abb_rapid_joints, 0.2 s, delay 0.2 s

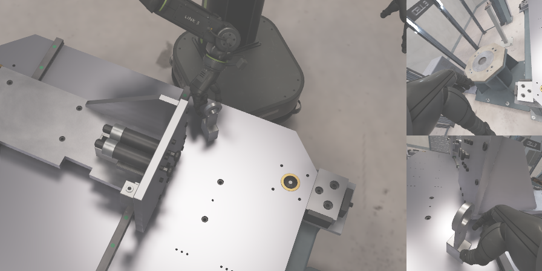R joints 21 60 -70 109 0 -80 160, 414 -354 97, 46 8 -89, 15 -99 -1, 26, tips 13 13 104, 13 67 105, 5 37 62, -9 33 55, -18 33 50. L joints 105 19 -93 93 -112 81 -104, 569 -1 468, 0 0 -100, -100 0 0, 81, tips 13 10 103, 18 -89 104, 3 -90 105, -11 -90 102, -24 -88 86. Torso joints 800. Camera 1143 -798 1564, -40 24 -89, 40 91 7
T_ROB_R: MoveAbsJ [21.5,60.5,-70.3,109.2,-0.2,-79.9,159.8], vmax, fine, tool0;
T_ROB_R: g_MoveTo 26.3;
T_ROB_R: Set_thumb [12.8,13.0,104.3];
T_ROB_R: Set_index [13.1,66.8,105.2];
T_ROB_R: Set_middle [4.8,37.0,62.3];
T_ROB_R: Set_ring [-8.6,33.4,54.9];
T_ROB_R: Set_little [-18.3,32.7,49.5];
T_ROB_L: MoveAbsJ [104.9,19.2,-93.4,93.2,-111.7,81.0,-103.6], vmax, fine, tool0;
T_ROB_L: g_MoveTo 80.6;
T_ROB_L: Set_thumb [12.6,10.3,103.3];
T_ROB_L: Set_index [17.8,-89.0,104.3];
T_ROB_L: Set_middle [3.3,-89.5,105.3];
T_ROB_L: Set_ring [-10.6,-90.1,102.1];
T_ROB_L: Set_little [-23.7,-87.9,85.7];
Set_torso [799.8];

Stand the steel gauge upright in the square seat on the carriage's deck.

T_ROB_R: MoveAbsJ [5.7,46.1,-44.5,100.0,-7.7,-81.1,147.1], vmax, fine, tool0;
T_ROB_R: g_MoveTo 28.9;
T_ROB_R: Set_thumb [13.1,11.3,104.2];
T_ROB_R: Set_index [13.1,67.9,105.2];
T_ROB_R: Set_middle [4.8,37.1,62.5];
T_ROB_R: Set_ring [-8.6,33.4,55.6];
T_ROB_R: Set_little [-18.0,32.7,49.4];
T_ROB_L: MoveAbsJ [105.0,19.2,-93.3,93.1,-111.6,81.0,-103.7], vmax, fine, tool0;
Set_torso [799.0];
